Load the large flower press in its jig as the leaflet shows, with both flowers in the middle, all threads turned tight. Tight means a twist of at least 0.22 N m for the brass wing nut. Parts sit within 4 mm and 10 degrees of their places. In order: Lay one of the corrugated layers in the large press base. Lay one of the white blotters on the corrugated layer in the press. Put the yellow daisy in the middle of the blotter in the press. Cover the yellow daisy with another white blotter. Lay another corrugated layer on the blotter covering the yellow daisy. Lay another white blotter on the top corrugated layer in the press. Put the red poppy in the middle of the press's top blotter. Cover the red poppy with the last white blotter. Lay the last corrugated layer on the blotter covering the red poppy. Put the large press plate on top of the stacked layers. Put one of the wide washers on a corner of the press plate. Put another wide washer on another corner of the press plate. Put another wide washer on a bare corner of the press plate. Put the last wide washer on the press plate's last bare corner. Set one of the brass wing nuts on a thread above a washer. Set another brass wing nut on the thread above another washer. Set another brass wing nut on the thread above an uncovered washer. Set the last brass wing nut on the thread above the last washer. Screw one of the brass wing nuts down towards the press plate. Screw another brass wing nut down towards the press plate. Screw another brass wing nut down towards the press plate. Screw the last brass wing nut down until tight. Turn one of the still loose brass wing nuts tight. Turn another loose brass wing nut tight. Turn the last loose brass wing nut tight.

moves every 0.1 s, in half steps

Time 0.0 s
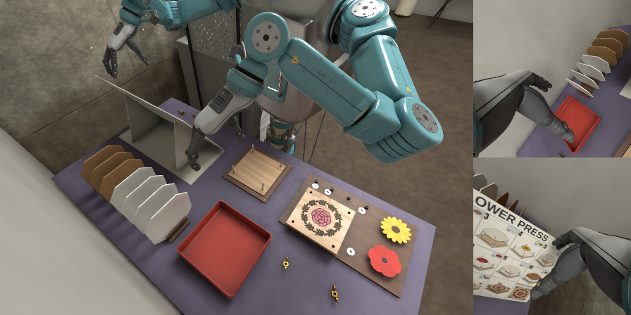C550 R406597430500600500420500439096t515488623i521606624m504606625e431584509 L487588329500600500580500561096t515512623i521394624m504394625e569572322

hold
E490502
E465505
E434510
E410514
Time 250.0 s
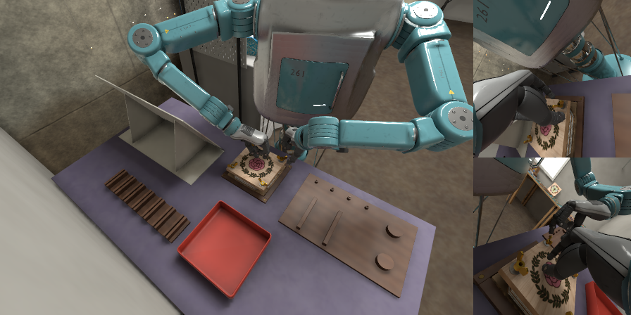C550 R515650376524596490589474464004t515533624i516561625m506544575e430576423 L537644370479598497514500401022t515479625i515428625m507456574e617594346

L501528496
L507516489499500498500
L514506479
L508500468
L496502463
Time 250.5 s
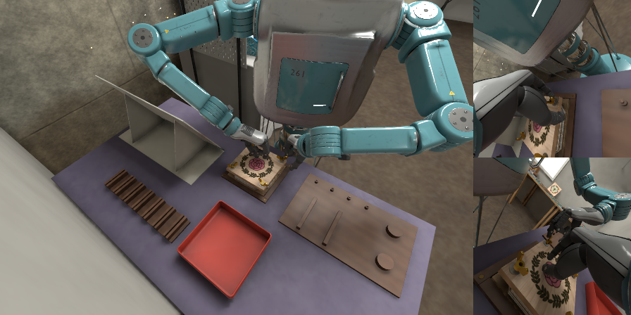C550 R515650376524596490589474464004t515533624i516561625m506544575e430576423 L539647366479598497514500401023t515479625i515424626m507456574e618594346

L482502466
L470500474i500505500
L463500491i500505500
L463500510i500504500
L471500526
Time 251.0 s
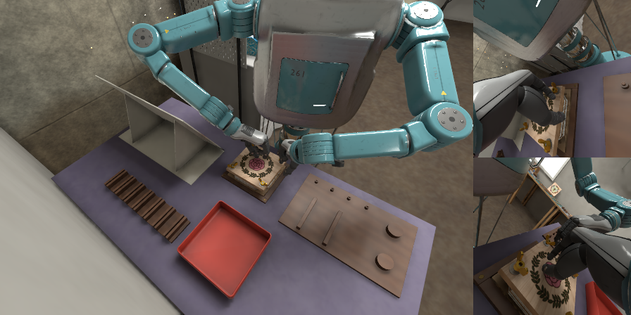C550 R515650376524597490589474464004t515533624i516561625m506544575e430576423 L532647362480598497514500401020t515479625i516431625m507456574e611594347

L484502535
L500502538i499496500
L514502535i499493500e518500498
Rt498478503 L525504525i499491501
L535504512i499491501
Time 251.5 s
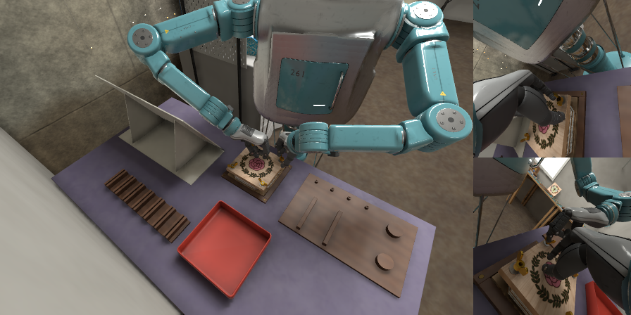C550 R515650376524596490589474464004t515533624i516561625m506544575e430576423 L533647370479598496515500401021t515479625i515430625m507456574e613595347

L535504491i500494501
L530502475
L516502465i501501500
L501502460i501504500
L486502463i501506499
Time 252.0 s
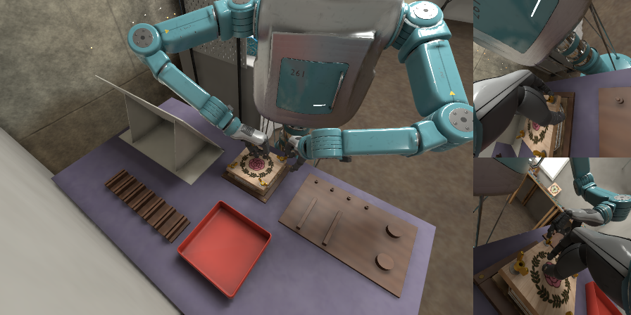C550 R515650376524596490589474464004t515533624i516561625m506544575e430576423 L539648365479598497514500401025t515479624i515420626m507456574e618594347

L472500471i501508499
L463500489i500509499
L459500505i500507499
L467502521
L479502532i499500500e487500500
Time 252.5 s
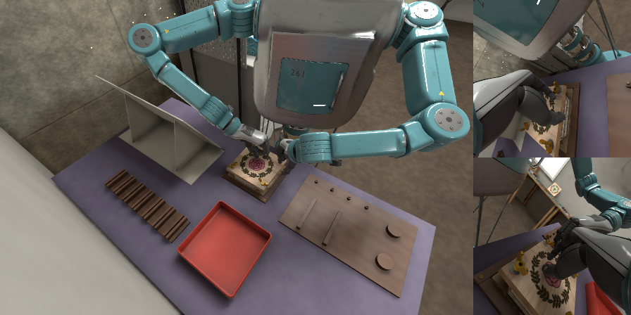C550 R515650376524597490589474464004t515533624i516561625m506544575e430576423 L531648363480598497514500401019t515479625i516433624m507456574e610595347

L496502539e504500499
L511502539i498495501e515502499
L524502528i498492502
L533504517i499491502
L537504496i500493501
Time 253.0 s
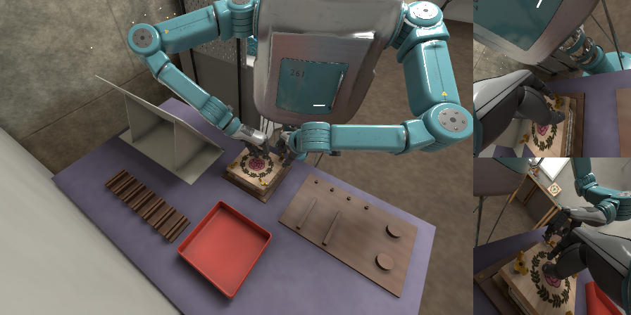C550 R515650376524596490589474464004t515534624i516561625m506544575e430576423 L534648371479598497515500401022t515479625i514428626m507456574e614595347

L533502479
L520502466
L506502460
L489502461i501505500
L475502470i501507499
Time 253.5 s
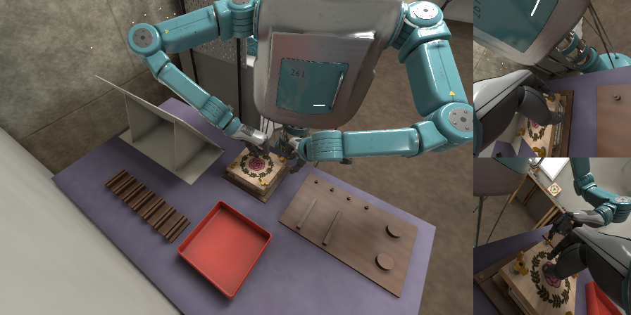C550 R515650376524596490589474464004t515534624i516561625m506544575e430576423 L539648364480598497514500401025t515479625i514421626m507456574e618594346

L465502484i501508499
L460500499i500507499
L464500518i500504499
L474500530
L491502537i499498500e498500501
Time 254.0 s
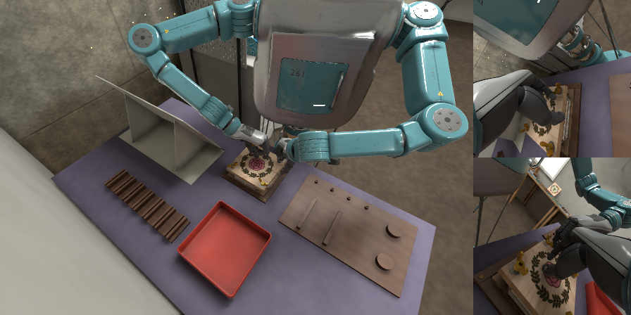C550 R515650376524597490589474464004t515533624i516561625m506544575e430576423 L531648365480598497514500401019t515479625i516434624m507456574e610595347

L507502540e512500498
L521502533i498493502e525502498
L530504522i498491502e531504498
L536504501i499492502e535500499
L535504484
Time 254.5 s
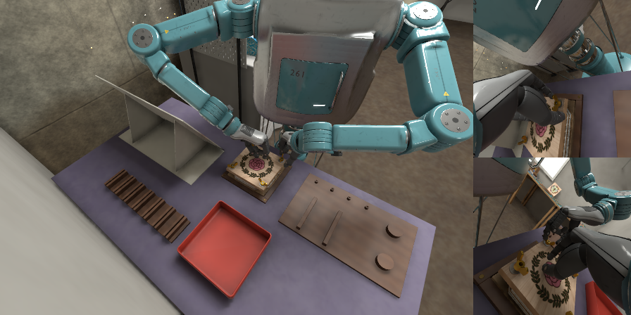C550 R515650376524596490589474464004t515534624i516561625m506544575e430576423 L536648370479598496515500401023t515479625i514425626m507456574e616595347

L524502471i501499500
L511502463i501502499
L493502460i502505499
L478500465i501507499
L468500479i501508499
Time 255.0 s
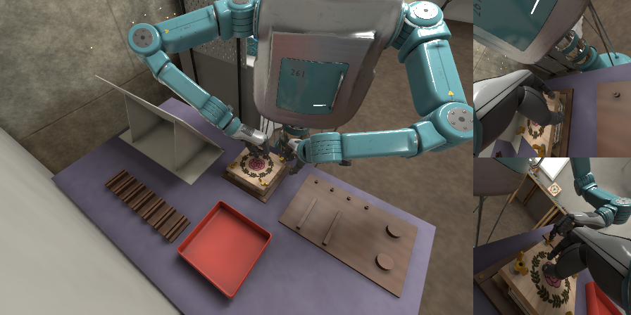C550 R515650376524597490590474464004t515533624i516561625m506544575e430576423 L538648363480598497514500401025t515479624i515422626m507456574e616594346

L462500493i500508499
L464502512i500505500
Rt498477503 L471502526
L488502535i499499500
L502502537i499496500e508500499
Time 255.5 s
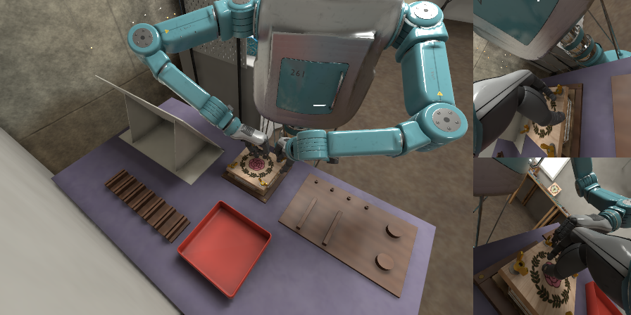C550 R515650376524597490589474464004t515533624i516561625m506544575e430576423 L531648365480598497514500401019t515479625i516434625m507456574e610595347

L506502525i498494501
Li498491502
Li498490502
Li499489501
Li500492500
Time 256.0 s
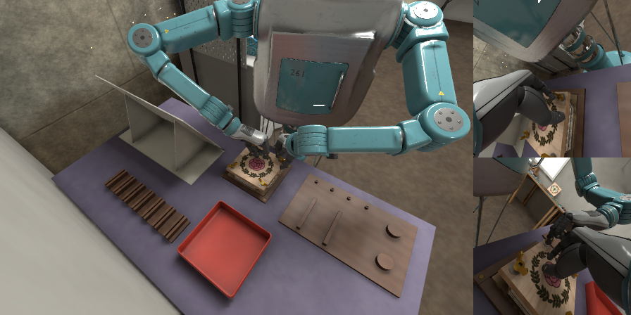C550 R515650376524596490589474464004t516534624i516561625m506544575e430576423 L531648369479598497515500401021t515479625i514428626m507456574e611594347

hold
Li501497500
hold
Li501500501
Li501501501
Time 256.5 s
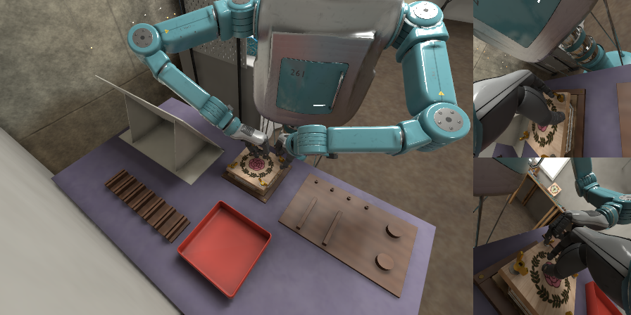C550 R515650376524596490589474464004t515533624i516561625m506544575e430576423 L531648369480598497515500401024t515479624i515424626m507456574e611594347

Li501502500
L507502502i501502500
L518502509i501503500
L526502508i501503500
L531502498
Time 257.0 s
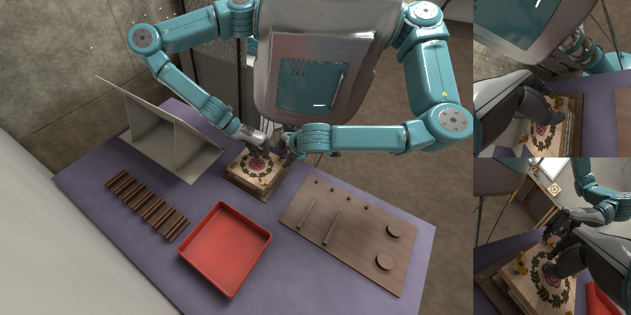C550 R515650376524596490589474464004t515533624i516561625m506544575e430576423 L535648371479598497515500401023t515479625i515426626m507456574e614595347

L528502482i500502499
L521502468
L507502462i500504499
L491502461i501505499
L477500468i501506499
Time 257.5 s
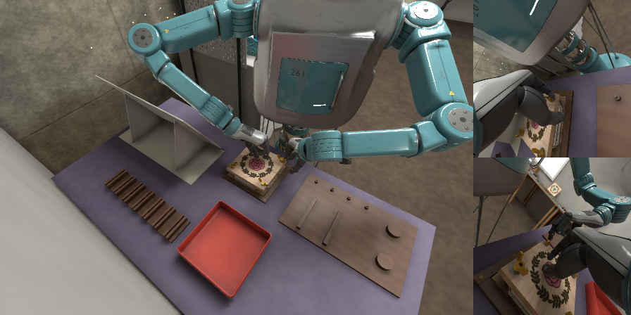C550 R515650376524596490589474464004t515533624i516561625m506544575e430576423 L539649364480598497514500401023t515479625i515425625m507456574e618594347

L467500481
L463500497i500504500
L465502514i499502500
L473502528i499500501e481498500
L487502538i498497501
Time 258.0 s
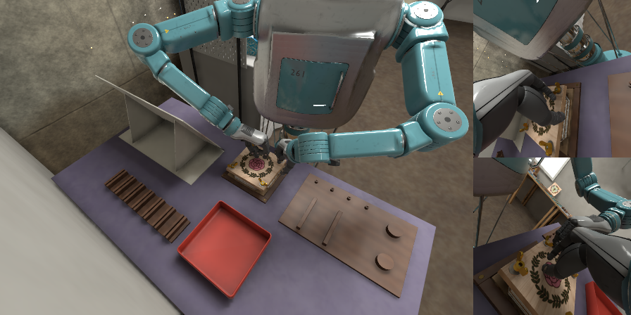C550 R515650376524597490589474464004t515533624i516561625m506544575e430576423 L531648364480598497514500401019t515479625i516434624m507456574e610594347

Rt498478503 L504502539i498494501
L519502534i499492501
L528504522i499491501
Rt497477502 L535504505i500493501
L534504487
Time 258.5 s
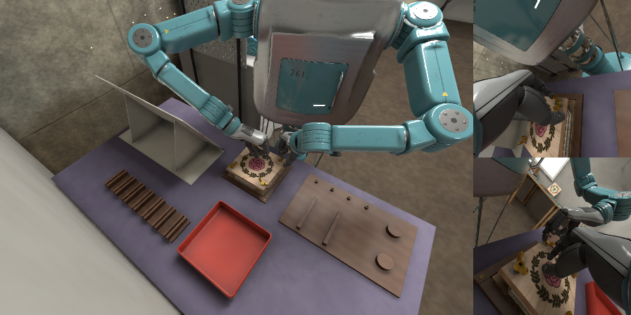C550 R515650376524596490589474464003t515534624i516561625m506544575e430576423 L535648371479598497515500401023t515479625i514425626m507456574e615595347

L522502472i501499500
L511502475i501502500
L500502494i501504499
L496488506i501506499
L496464506i501506499
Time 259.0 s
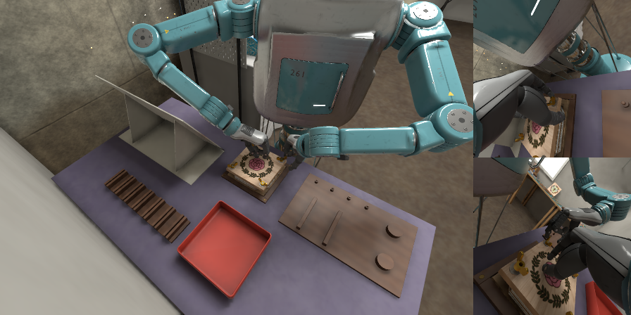C550 R515650376524596490589474464004t515533624i516561625m506544575e430576423 L538648368480598497515500401023t515479624i515424625m507456574e618595346

Rt498477503 L498460501i501505499
L500480500i500502500
hold
hold
Li500499500
R495510504503498501500t498470501i499507500 Lt500494500i500504500
